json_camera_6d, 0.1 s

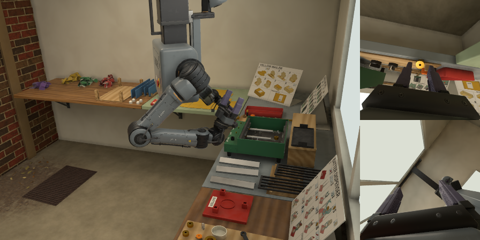R 248 -106 1512, 39 -88 -25, -37 -40 84, 94. L 394 -42 2421, 74 67 1, 34 -38 86, 41. Base. Camera 932, -5 -92 -38
{"right": {"position": [0.248, -0.106, 1.512], "rotation": [0.842, 0.238, 0.484, -0.367, -0.404, 0.838], "gripper": 0.094}, "left": {"position": [0.394, -0.042, 2.421], "rotation": [-0.578, 0.636, 0.511, 0.337, -0.384, 0.860], "gripper": 0.041}, "base": [0.000, 0.000, 0.000]}

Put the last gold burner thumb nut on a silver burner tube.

{"right": {"position": [0.248, -0.106, 1.512], "rotation": [0.842, 0.238, 0.484, -0.367, -0.404, 0.838], "gripper": 0.094}, "left": {"position": [0.397, -0.039, 2.421], "rotation": [-0.589, 0.630, 0.506, 0.329, -0.385, 0.862], "gripper": 0.041}, "base": [0.000, 0.000, 0.000]}
